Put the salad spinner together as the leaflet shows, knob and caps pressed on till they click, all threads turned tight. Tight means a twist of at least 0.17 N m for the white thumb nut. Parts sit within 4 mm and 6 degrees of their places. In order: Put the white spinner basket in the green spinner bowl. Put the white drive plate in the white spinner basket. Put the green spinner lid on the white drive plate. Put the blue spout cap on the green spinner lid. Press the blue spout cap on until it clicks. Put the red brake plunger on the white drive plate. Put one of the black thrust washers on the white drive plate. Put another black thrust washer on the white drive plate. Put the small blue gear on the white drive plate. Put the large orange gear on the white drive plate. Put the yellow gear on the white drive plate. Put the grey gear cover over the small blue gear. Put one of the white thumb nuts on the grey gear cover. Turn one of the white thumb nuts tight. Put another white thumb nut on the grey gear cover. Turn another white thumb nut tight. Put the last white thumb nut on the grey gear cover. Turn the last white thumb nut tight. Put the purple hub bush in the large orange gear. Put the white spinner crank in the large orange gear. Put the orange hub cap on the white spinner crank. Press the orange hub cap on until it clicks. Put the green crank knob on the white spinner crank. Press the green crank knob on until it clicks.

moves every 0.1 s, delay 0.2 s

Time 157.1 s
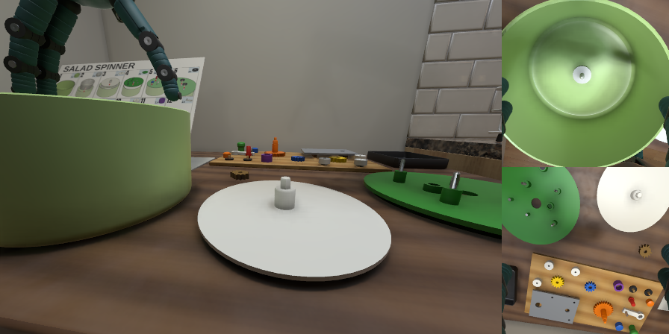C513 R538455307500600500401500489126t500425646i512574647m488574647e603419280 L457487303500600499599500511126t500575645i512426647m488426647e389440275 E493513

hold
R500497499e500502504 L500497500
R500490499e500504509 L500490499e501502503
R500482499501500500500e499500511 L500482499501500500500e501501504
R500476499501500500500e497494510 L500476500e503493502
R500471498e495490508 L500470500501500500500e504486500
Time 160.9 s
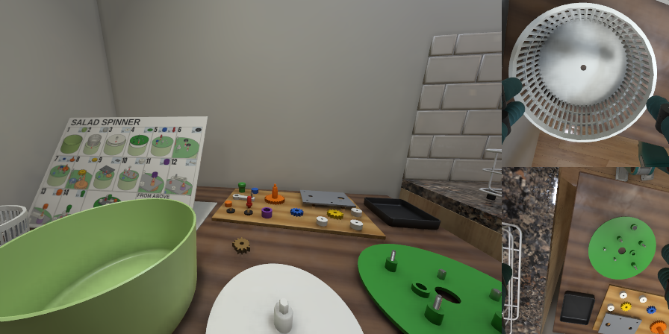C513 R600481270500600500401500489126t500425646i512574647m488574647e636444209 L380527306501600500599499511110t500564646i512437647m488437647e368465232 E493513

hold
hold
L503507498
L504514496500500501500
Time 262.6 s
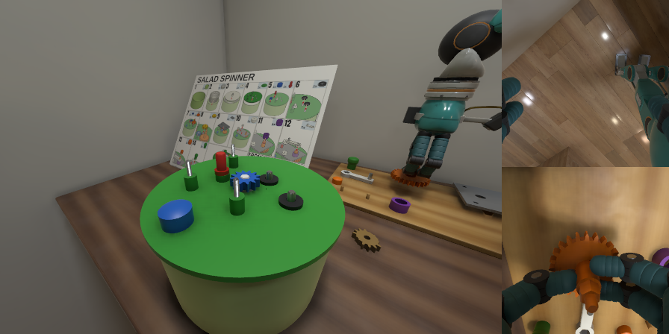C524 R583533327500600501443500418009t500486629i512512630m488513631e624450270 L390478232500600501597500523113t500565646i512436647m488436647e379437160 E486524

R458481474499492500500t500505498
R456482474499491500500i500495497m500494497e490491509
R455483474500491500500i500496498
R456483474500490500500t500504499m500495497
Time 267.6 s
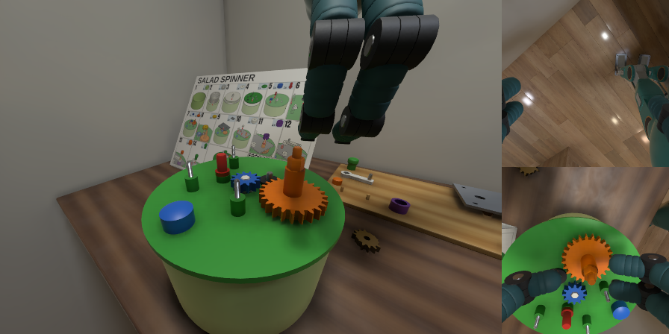C524 R519506286497600495471494405040t500471630i512528631m488528630e594437290 L390478232500600500597500523113t500565646i512436647m488436647e380438160 E486524

R553511505500533498500e547504467
R549512504500535497500e541502466
R546512504500536497500
R545512505500536498500
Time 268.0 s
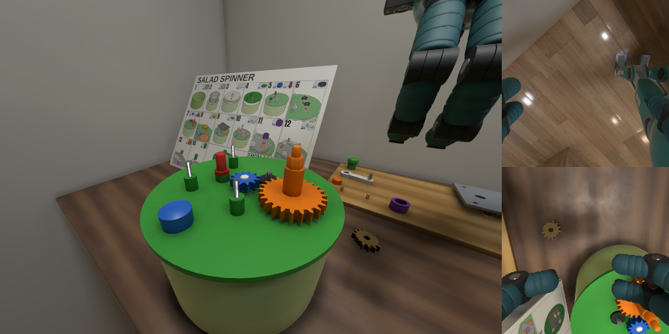C524 R544510288497600496424495435041t500470630i512528631m488529630e615439276 L390478232500600501597500523113t500565646i512436647m488436647e379438160 E486524

R545512504500536498500
R544511504500536498500
R543511504500535498500
R543511505500535498500
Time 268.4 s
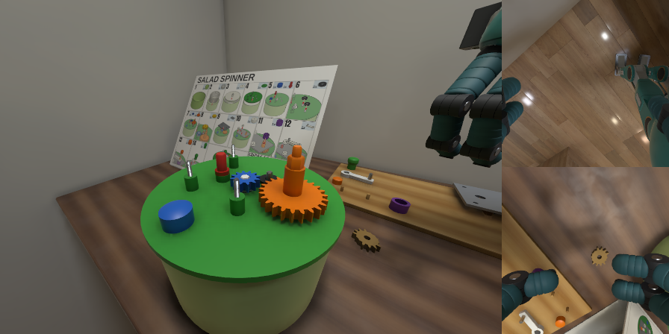C524 R562515289498600497402497479041t500470630i512528631m488529630e629442259 L390478232500600501597500523113t500565646i512436647m488436647e379438160 E486524

R544512505500536498500
R545512505500536498500
R547512505501535498500
R549514504501534499500
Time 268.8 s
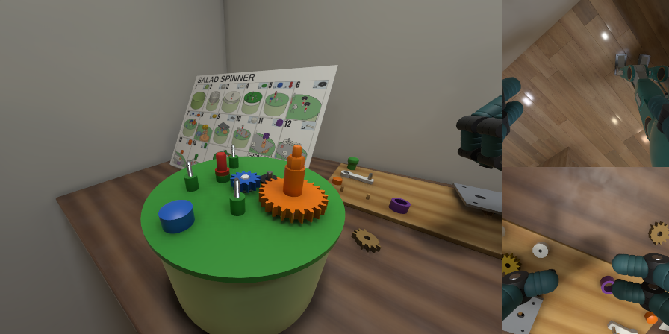C524 R582520291499600498406499533041t500470630i512528631m488529630e636444243 L390478232500600501597500523113t500565646i512436647m488436647e380438160 E486524

R550517504501534499500e506504472
R549521505501531499500
R543524505501526499500
R529525503500517499500
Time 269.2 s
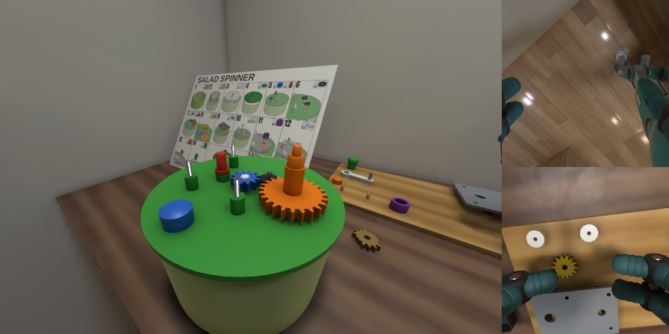C524 R603528292499600500434500575041t500470630i512528631m488529630e638445232 L390478232500600500597500523113t500565646i512436647m488436647e380437160 E486524

R514523501500509500500
R505514501501504500500
hold
hold
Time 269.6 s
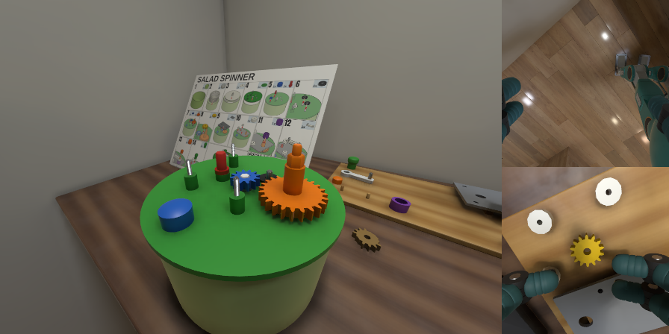C524 R612537293499600500449500586041t500470630i512528631m488529630e638445232 L390477232500600500597500523113t500565646i512436647m488436647e380437160 E486524

hold
R498509500
R497518499
R498520499
